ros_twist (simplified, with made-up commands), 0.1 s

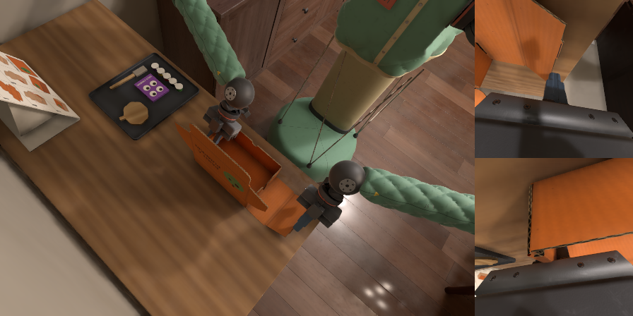R 750 -174 25, 54 -2 -84, 3 100 0, 9. L 768 201 53, 58 0 -82, 3 100 2, 0. Base. Camera 1078 120 866, -38 -21 -90, -67 74 11

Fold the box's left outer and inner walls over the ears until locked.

right_twist: {linear: {x: 0.000, y: 0.000, z: 0.000}, angular: {x: 0.00, y: 0.00, z: 0.00}}
right_gripper: {position: 0.000}
left_twist: {linear: {x: 0.001, y: -0.078, z: 0.050}, angular: {x: 0.00, y: 0.00, z: 0.00}}
left_gripper: {position: 0.000}
cmd_vel: {linear: {x: 0.000, y: 0.000}, angular: {z: 0.00}}
